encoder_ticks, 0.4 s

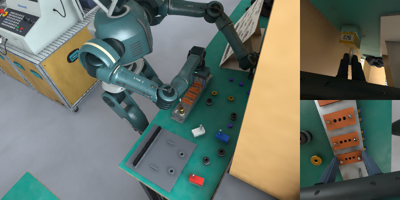R joints 67 -2 -91 88 -113 89 6, 347 103 43, 0 0 -100, -100 8 0, 55. L joints 79 24 -119 58 -143 81 123, 635 379 61, 39 79 -47, -90 44 0, 9. Torso joints 392. Base. Camera 670 -676 961, -43 48 -76, 86 49 -17
2807,2022,1008,3052,758,3060,2113,55,2944,2319,697,2706,420,2966,3448,9,392,0,0,2048

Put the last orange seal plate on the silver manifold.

2806,2022,1007,3051,757,3059,2113,66,2944,2319,697,2706,420,2967,3448,0,392,0,0,2048
